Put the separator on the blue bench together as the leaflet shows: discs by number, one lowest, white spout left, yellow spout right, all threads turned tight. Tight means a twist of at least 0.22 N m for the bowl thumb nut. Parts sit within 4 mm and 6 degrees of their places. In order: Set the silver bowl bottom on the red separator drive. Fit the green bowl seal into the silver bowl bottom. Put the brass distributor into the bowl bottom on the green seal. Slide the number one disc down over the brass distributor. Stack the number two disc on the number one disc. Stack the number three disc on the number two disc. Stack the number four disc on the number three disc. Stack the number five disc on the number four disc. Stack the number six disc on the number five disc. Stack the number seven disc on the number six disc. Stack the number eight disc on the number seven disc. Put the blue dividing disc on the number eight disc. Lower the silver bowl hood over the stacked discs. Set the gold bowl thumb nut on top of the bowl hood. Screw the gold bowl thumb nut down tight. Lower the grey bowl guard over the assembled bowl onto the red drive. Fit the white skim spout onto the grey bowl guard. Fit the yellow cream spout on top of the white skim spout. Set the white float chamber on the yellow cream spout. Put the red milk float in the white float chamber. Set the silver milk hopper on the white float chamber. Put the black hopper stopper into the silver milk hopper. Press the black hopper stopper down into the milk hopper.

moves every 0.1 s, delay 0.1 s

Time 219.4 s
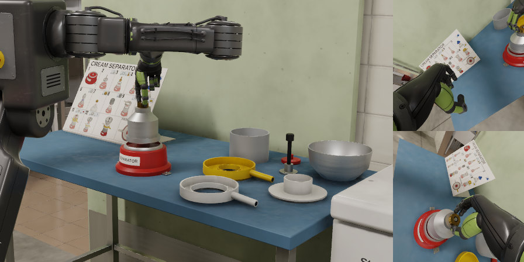C512 R464575697501600501479499598034t514521625i525570626m506571625r490543556l478542551e518524613 L386550731500600500428500431025t516481606i517426607m507457574r490460566l479460559e295499691

Rt501497500r500499504l501498506
Rt501500500r500499506l501499503
Rr500499505l500500502
Rt500501500r500498503l500500502
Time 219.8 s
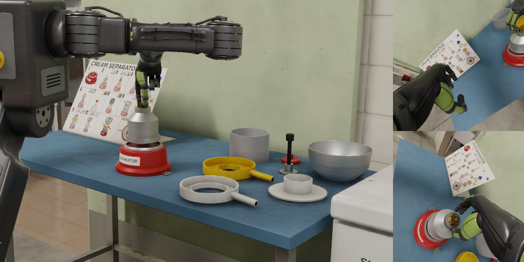C512 R464575697501600501479499598044t515517625i524576626m506576625r490541563l478540557e518524613 L386550731500600500428500431025t516481606i517426607m507457574r490460566l479460559e295499691

Rr500500502
Rr500500501
hold
Rl501499501
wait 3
R499499499
hold
hold
R499495499
R499490499
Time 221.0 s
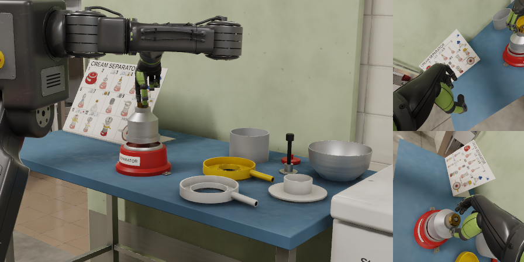C512 R464575697501600501479499598043t515518625i524576626m506576625r490540566l479539559e518524613 L386550731500600500428500431025t516481606i517426607m507457574r490460566l479460559e295499691

R499483499
R500478499
R500480500
R499487499
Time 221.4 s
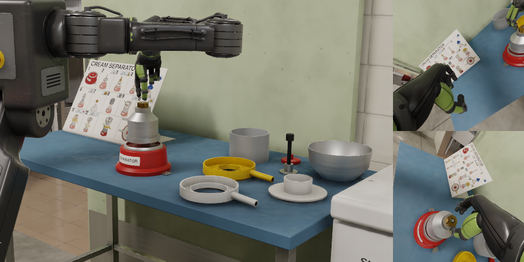C512 R464569697501600501479499598043t515518625i524576626m506576625r490540566l479539559e518522613 L386550731500600500428500431025t516481606i517426607m507457574r490460566l479460559e295499691

R499493499
hold
hold
hold
Rt500494501i500508500m501503500r500500501
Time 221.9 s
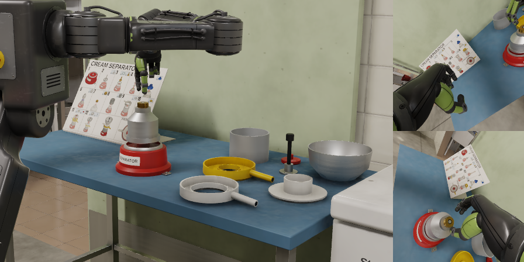C512 R463565697501600501479499598043t515518625i524576626m506576625r490540566l479539559e518521614 L386550731500600500428500431025t516481606i517426607m507457574r490460566l479460559e295499691

Rt500476500i500527496m500518499r499501514l500499505
Rt498461492i498538490m499533494r497525542l499506529
Rt500457483i497541483m498545485r495565545l494540545
Rt499470483i498528485r498587519l489578523
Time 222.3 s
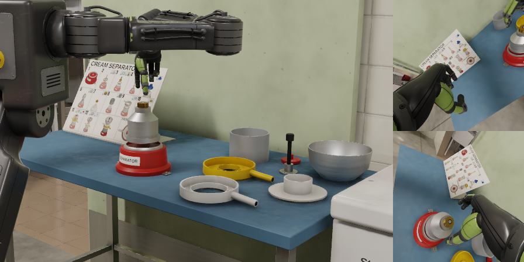C512 R463565697501600501479499598096t514487622i523609619m506602622r488551599l478540580e518521614 L386550731500600500428500431025t516481606i517426607m507457574r490460566l479460559e295499691

Rm499518490l488576493
Rt501495494m499508494r502529489l496542481
Rm500504497r501508495l502513488
R500498499t501503503i500496503m500498502r500499502l503502498
